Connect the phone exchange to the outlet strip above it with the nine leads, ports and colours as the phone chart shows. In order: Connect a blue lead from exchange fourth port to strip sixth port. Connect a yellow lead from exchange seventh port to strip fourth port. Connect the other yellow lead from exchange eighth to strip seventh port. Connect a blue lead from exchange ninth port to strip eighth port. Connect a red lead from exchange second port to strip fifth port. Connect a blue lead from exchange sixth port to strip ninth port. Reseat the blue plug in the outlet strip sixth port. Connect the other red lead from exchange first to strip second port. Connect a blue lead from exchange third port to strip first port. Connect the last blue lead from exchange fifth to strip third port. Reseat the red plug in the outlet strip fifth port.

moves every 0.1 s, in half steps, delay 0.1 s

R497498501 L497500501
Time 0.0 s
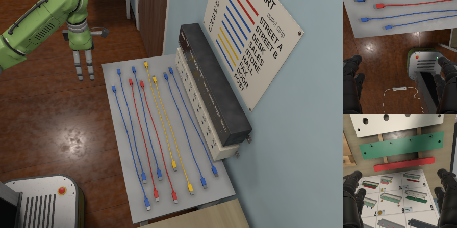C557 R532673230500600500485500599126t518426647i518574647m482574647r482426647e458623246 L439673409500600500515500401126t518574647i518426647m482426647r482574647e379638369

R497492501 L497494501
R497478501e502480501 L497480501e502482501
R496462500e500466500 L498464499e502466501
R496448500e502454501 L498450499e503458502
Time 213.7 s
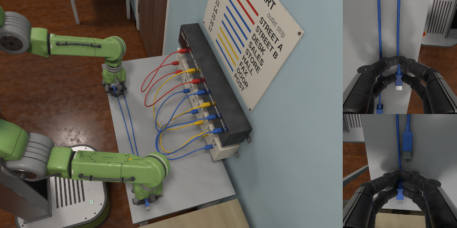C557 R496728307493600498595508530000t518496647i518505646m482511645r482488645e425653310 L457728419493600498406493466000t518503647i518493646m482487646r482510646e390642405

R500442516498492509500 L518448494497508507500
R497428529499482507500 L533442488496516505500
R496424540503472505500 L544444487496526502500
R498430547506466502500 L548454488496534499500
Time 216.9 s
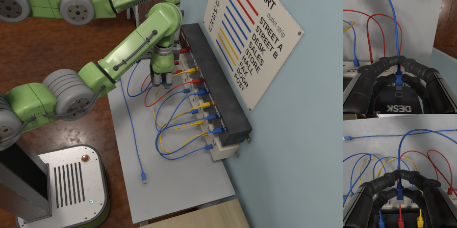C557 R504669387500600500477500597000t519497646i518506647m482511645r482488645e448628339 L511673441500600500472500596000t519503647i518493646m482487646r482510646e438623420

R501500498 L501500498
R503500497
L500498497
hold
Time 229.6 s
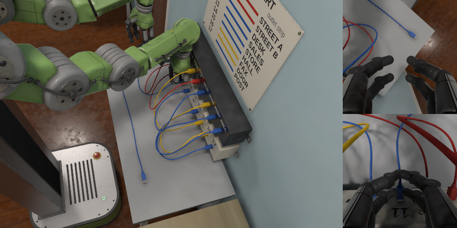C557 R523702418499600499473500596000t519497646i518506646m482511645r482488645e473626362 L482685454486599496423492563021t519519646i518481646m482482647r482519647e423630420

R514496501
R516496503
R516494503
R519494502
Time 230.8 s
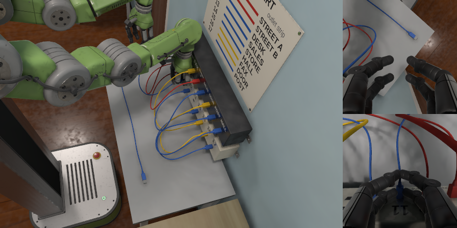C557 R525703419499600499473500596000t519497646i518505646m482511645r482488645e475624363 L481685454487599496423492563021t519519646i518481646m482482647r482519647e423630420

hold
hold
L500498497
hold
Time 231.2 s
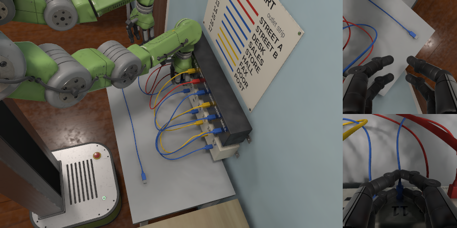C557 R525703419499600499473500596000t519497646i518506646m482511645r482488645e474625363 L482686454486599496423492563021t519519646i518481646m482482647r482519647e423630420

L498498499
R503500500
R501500498
R497500497
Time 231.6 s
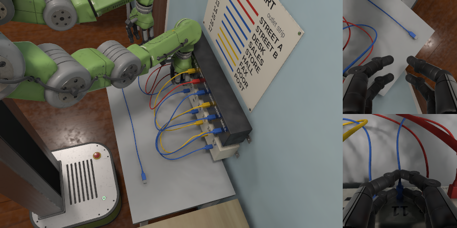C557 R525703419499600499473500596000t519497646i518506646m482511645r482488645e474625363 L482685454486599496423492563021t519519646i518481646m482482647r482519647e423630420

R495500496
R493500497
hold
hold
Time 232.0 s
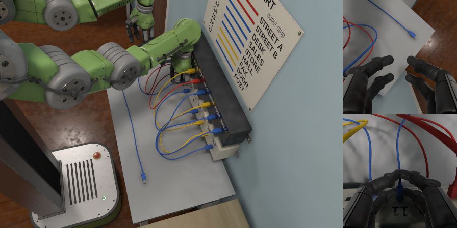C557 R524703419500600499473500596000t519497646i518506646m482511645r482488645e473626362 L482686454486599496423492563021t519519646i518481646m482482647r482519647e423630420

R495498496m500460472 L492510494503490500500
Rt500523485i500466476m500467480r500533481 L486524491503480500500
R495496496t500503495i500489492m500487494r500513494 L480536489503474500500
R494492498t500488500i500510499m500504501r500496501 L479540488504470501500
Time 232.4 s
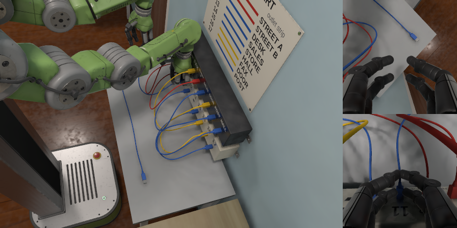C557 R524703418499600499473500596000t519496646i518505646m482512645r482488645e473626362 L480690453487599496416491553021t519519646i518481646m482482647r482519647e420632419

R487484494t500486500i500513500m500507501r500493501 L477542487506466502500
R475474490t500489502i500513502m500508501r500493501 L477544487504466501500
R460462486t500494501 L477542487506466499500
R451452481500502500500m500502501r500498501 L477544487506466499500
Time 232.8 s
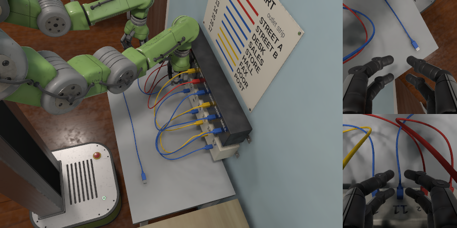C557 R521699417499600500473500596018t519483646i518517646m482518646r482482646e471628360 L476699451486599496407488534021t519519646i518481646m482482647r482519647e417634417

R452444476499506502500r500501500 L479544488504466501500
R455438473499510502500m500499500r500501500 L479544488504466501500
R461436468499512502500 L480544489506466502500
R463436460499514502500 L479544488507466501500
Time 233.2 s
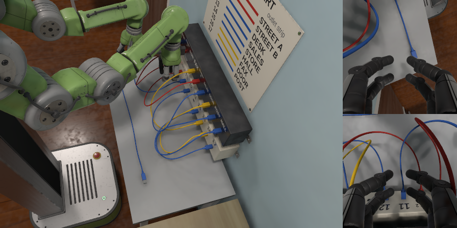C557 R510685412500600500479500598020t519482646i518518647m482519647r482481647e462633353 L471709449486599496401486506021t519519646i518481646m482482647r482519647e413637415

R464438443499520502500 L477542487506466499500
R464442427499526502500 L474540487506466499500
R469450411499532502500 L476532488504472501500
R477462401497534503500 L480524489503480500500
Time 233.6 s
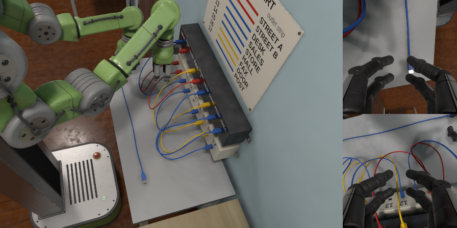C557 R504673398500600501497499600021t519482646i518518647m482519647r482481647e455634342 L467718447486599496403486482021t519519646i518481646m482482647r482519647e409639413

R484472396497534503500 L489514494503488500500
R491480394496534502500
R500484392497534500500 L501498498500500500500
R506488394497534500500
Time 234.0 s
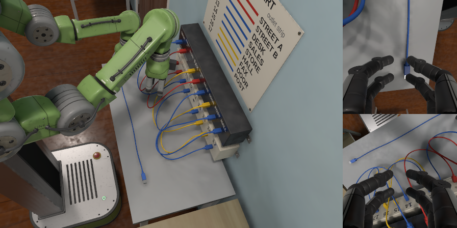C557 R502668376500600501521499598021t519482646i518518647m482519647r482481647e447633328 L466720446486599496404486477021t519519646i518481646m482482647r482519647e408640412

R513492395496534502500
R518496399496532502500
R524504401499532502500
R526514405499534502500
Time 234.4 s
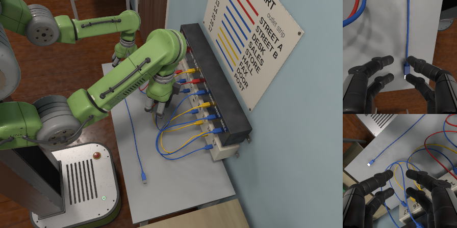C557 R506667355499600501543499590021t519482646i518518647m482519647r482481647e443632321 L466720446486599496404486477021t519519646i518481646m482482647r482519647e409640413

R525530409497536500500
R518544414497536500500
R508562424498538499500
R496574432498540499500
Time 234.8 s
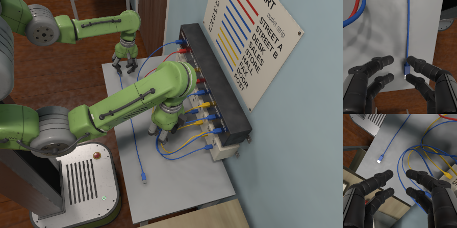C557 R510674339499600501563500578021t519482646i518518647m482519647r482481647e442637318 L466720446486599496404486477021t519519646i518481646m482482647r482519647e409640413

R484584441498538499500
R478590448498538499500
R474596456498538499500
R472598462498536499500
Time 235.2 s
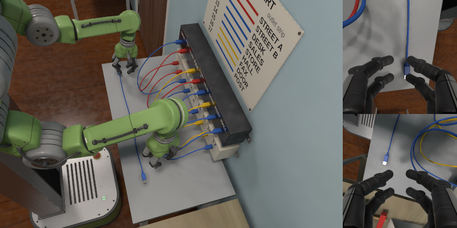C557 R506695326499600501584500554021t519482646i518518647m482519647r482481647e433651315 L466720446486599496404486477021t519519646i518481646m482482647r482519647e408640412

R473600470498536499500
R478600477500534500500
R484588485500530500500
R489566491498522499500
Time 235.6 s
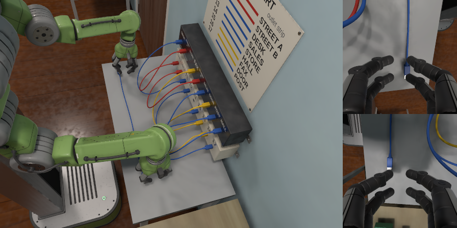C557 R502714321499600501594501535021t519482646i518518647m482519647r482481647e427655314 L466720446486599496404486477021t519519646i518481646m482482647r482519647e409640413

R493536497498512499500
hold
R497500500
hold
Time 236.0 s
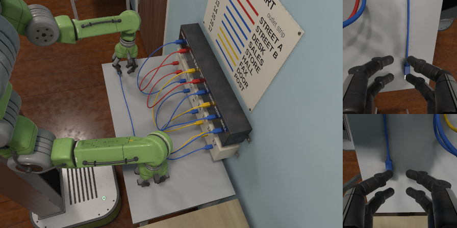C557 R501720321499600501596500527021t519482646i518518647m482519647r482481647e425656314 L466720446486599496404486477021t519519646i518481646m482482647r482519647e409640413

hold
hold
hold
L499500502
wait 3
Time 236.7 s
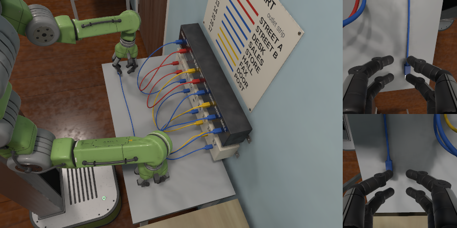C557 R501720321499600501596500527021t519482646i518518647m482519647r482481647e425656314 L466720446486599496404486477021t519519646i518481646m482482647r482519647e409640413

Le497506497
Le493520497
Re500500500 Le493532497
Re500494500 Le493538497
hold
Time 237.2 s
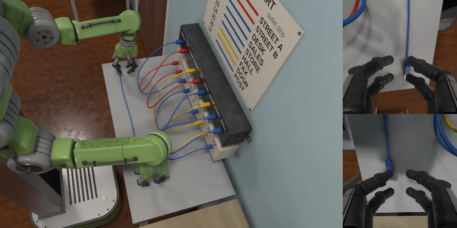C557 R501720321500600501596500527021t519482646i518518647m482519647r482481647e425656314 L466720446486599496404486477021t519519646i518481646m482482647r482519647e408643412

hold
hold
hold
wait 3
R477498512498500506500e496484499 L485500496e489488494
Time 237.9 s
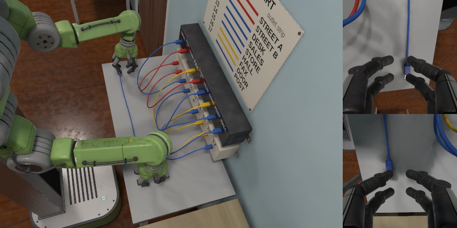C557 R501720321499600501596500527021t519482646i518518647m482519647r482481647e425656314 L466720446486599496404486477021t519519646i518481646m482482647r482519647e408646412

R457496527496500515500 L474500494
R457498543495500516500 L468500492
R468502549495500516500 L471502492
R483502533 L484498495
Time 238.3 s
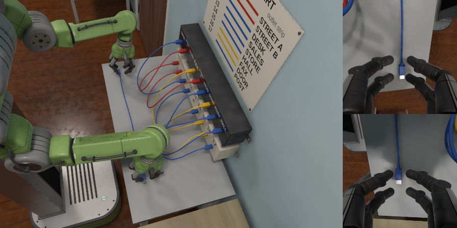C557 R494720327490600497596510527021t519482646i518518647m482519647r482481647e425653313 L461720445486599496404486477021t519519646i518481646m482482647r482519647e403644410

L494498498
R499500502
hold
R498500499 L498500499501500498500
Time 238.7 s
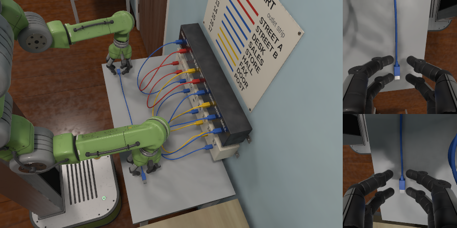C557 R493720330487599496595513527021t519482646i518518647m482519647r482481647e426654313 L460720445486599496404486477021t519519646i518481646m482482647r482519647e402644409

R498512499501504498500 L500510500501494496500
R499526502501506496500 L500520500502490494500
R499530502501504493500 L500524500502492494500
R500526500501502493500 L500524500502496494500
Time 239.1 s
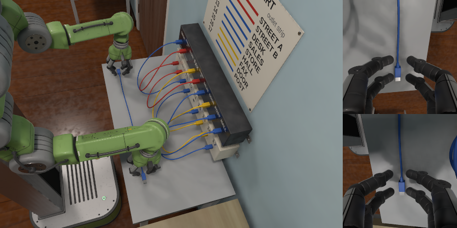C557 R493723330488599497596512525021t519482646i518518647m482519647r482481647e426654313 L460722445489599497404488473021t519519646i518481646m482482647r482519647e402645409

R498522499502502494500 L500522500502498494500
R498516499502500494500 L497518500
R498508499 L497512500501500496500
L498510499501500496500
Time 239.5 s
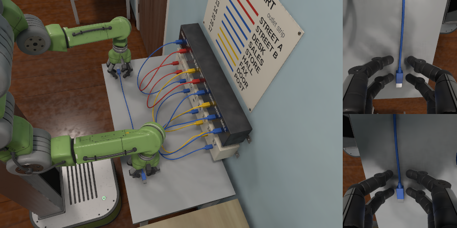C557 R493728330492600498597508524020t519482646i518518647m482518646r482481647e424654313 L460727445492600498405492471021t519519646i518481646m482482647r482519647e401646408

L498506499
hold
hold
Rt500505500i500496500m500496500r500505500 Lt500495500i500504500m500504500r500495500
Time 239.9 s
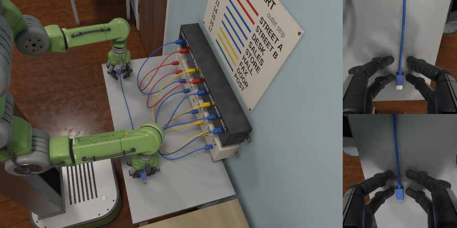C557 R493728330493600498597507524020t519482646i518518646m482518646r482481647e423654313 L460728445494600498405494471021t519519646i518482646m482483646r482519647e400646408

hold
Rt500505500i500496500m500496500r500505500 Li500504500m500504500r500495500
Rt500505500i500496500m500496500r500505500 Lt500495500i500504500m500504500r500495500
Rt500505500i500496500m500496500r500505500 Li500504500m500504500r500495500
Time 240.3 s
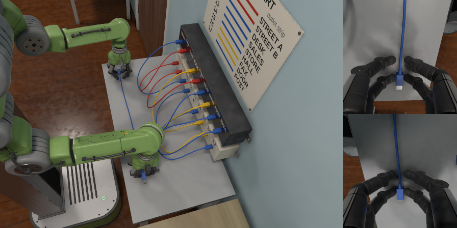C557 R493728330493600498597507524011t519487646i518514646m482515646r482486647e423654313 L460728445494600498405494471012t519514646i518486646m482486646r482515647e400646408

Rt500505500i500496500m500501500r500501500 Lt500495500i500504500m500499500r500500499
Rt500505500i500496500m500501500r500500499 Lt500495500i500504500m500499500r500500499
Rt500505500i500496500 Lt500495500i500504500
Rt500505500i500496500 Lt500495500i500504500
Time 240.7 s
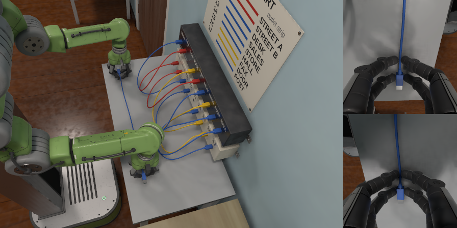C557 R493728330493600498597507524001t519493647i518510646m482515646r482486647e423654313 L460728445494600498405494471002t519508646i518490646m482486646r482514647e400646408

Rt500505500i500495500 Lt500495500i500505500
Rt500506499i500494500 Lt500494500
Rt500502499i500496499 Lt500494499i500506500
Rt500515493i500481491m500482493r500518493 Lt500491496i500511496m500510497r500490497
